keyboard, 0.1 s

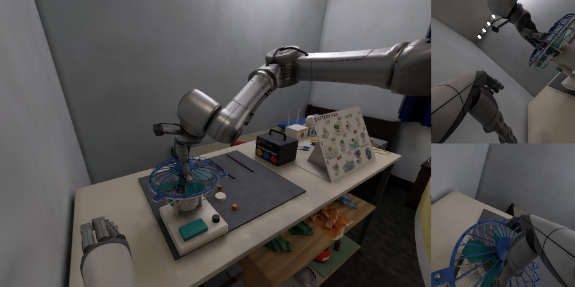R -105 306 514, -9 100 -4, -30 1 95, 104, tips 7 -30 121, 25 132 122, 6 131 122, -12 131 119. L -216 351 262, -60 59 55, 24 78 -58, 104, tips 9 10 133, 25 -112 135, 7 -113 135, -11 -113 131. Base. Camera 507, 0 39 92, 100 1 0

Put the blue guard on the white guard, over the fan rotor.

R> thumb 0 -1 -1 index 0 1 -1 ring 0 2 -1
